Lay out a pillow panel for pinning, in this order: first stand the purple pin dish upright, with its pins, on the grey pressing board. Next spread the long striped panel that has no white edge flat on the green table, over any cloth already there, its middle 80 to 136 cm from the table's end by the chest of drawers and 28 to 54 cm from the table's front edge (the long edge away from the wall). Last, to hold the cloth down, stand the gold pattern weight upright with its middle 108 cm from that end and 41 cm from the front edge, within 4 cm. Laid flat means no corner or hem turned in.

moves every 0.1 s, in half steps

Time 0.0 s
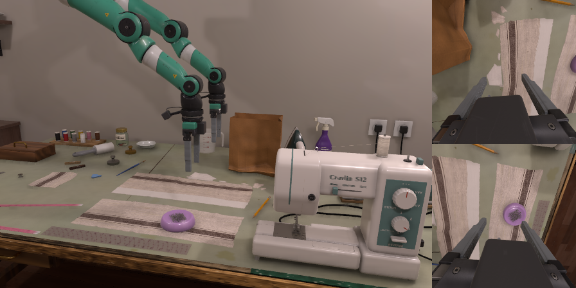C515 R487587501500600500478500402080e444482507 L506584578500600500478500402080e465480592

hold
L506500500501500498500
L528496504503500489500
L568486512507500475500
L612470520511500457500
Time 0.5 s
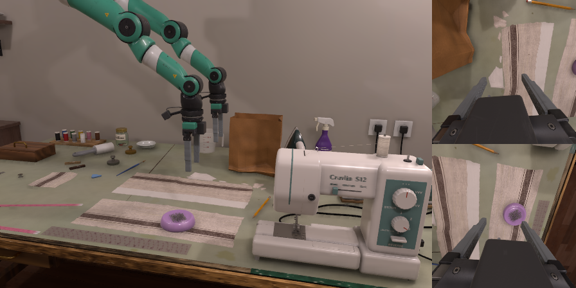C515 R487587501500600500478500402080e444482507 L510584579505600501478503402080e464481592

L649450526514498442500e479532508
L666426527515496431500
L664410526515496429500
L640404522512496434500
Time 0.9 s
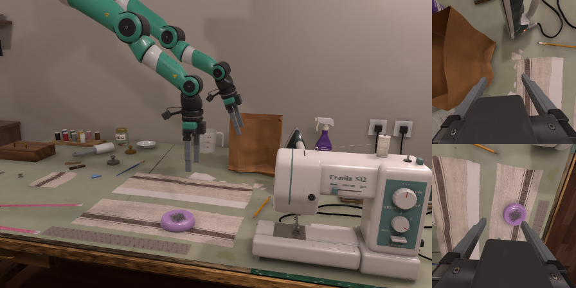C515 R487587501500600500478500403080e444482507 L530576582533594508482515403080e461486594

L604416516508498448500
L561446509505498467500
L530472504
hold
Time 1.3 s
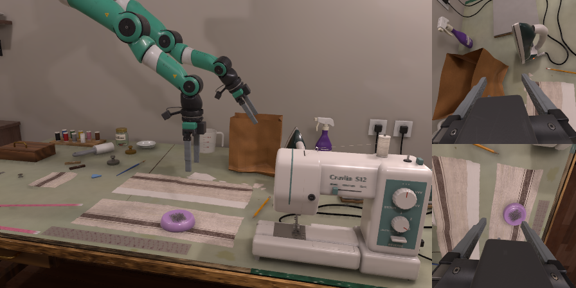C515 R487587501500600500478500403080e444482507 L547563585556582513488523403080e459489594

hold
L500498500499500498500
L500500500
hold
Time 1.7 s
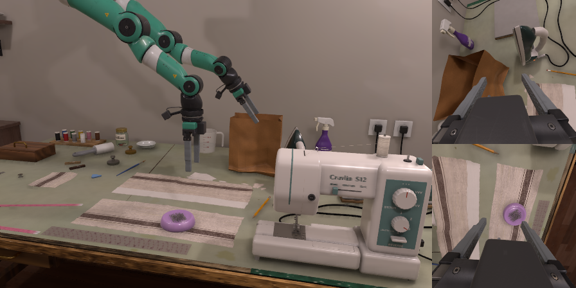C515 R487587501500600500478500403080e444482507 L547563585558581513489523403080e458489594

R506502492497500497500
R520504475489500491500
R541506448475500480500
R562502426464500469500e464548506
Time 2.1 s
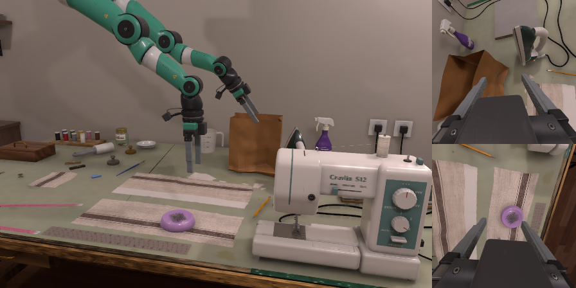C515 R489587498504600495478496403080e443484507 L547563585558581513489523403080e458489594

R574490412457500460500e455558509
R576476411456502456500
R570466419459502458500
R555466438467502464500
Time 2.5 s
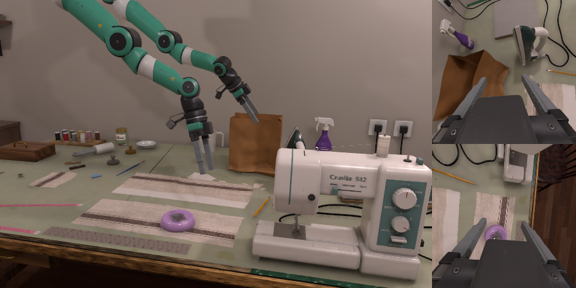C515 R501585484525593473474479406080e436493508 L547563585558581513489523403080e459489594

R535474463478500475500
hold
hold
hold
